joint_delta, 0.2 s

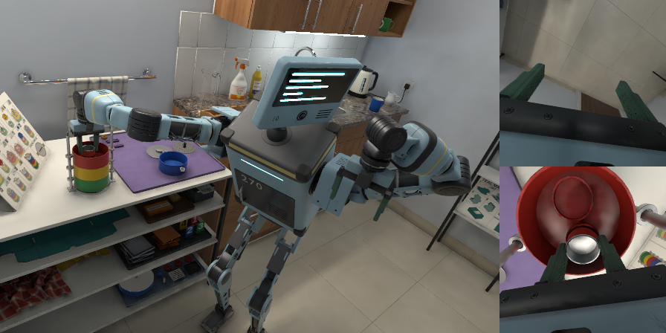R joints 133 11 94 88 -104 -84 10, 368 -653 155, 0 0 -100, 95 -30 0, 46. L joints 31 123 40 112 -40 109 -137, 305 341 425, 0 0 -100, 0 100 0, 110. Torso joints 383. Base. Camera 1134 427 921, -78 -38 -50, -53 82 20

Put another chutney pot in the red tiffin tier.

R495499502503506507493490 B500500500
